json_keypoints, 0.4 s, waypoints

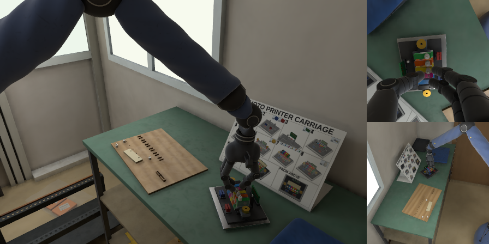R -117 -1057 103, 2 3 -100, 45 89 4, 11, tips 0 -19 176, 15 17 178, -15 13 177. Base. Camera -692 -567 736, 79 -39 -47, -45 -89 -1
{"arm": {"points": [-119.9, -1061.2, 222.6, -124.0, -1071.3, 102.0, -110.0, -1043.2, 103.3], "thumb": [0.0, -18.9, 176.2], "index": [15.2, 17.3, 177.8], "middle": [-15.2, 12.8, 176.6]}, "base": [0.0, 0.0, 0.000]}

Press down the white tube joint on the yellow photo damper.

{"arm": {"points": [-119.3, -1060.5, 238.6, -131.8, -1087.4, 117.3, -100.8, -1025.4, 120.2], "thumb": [0.0, -36.7, 176.2], "index": [15.2, 35.3, 177.8], "middle": [-15.2, 34.5, 177.7]}}
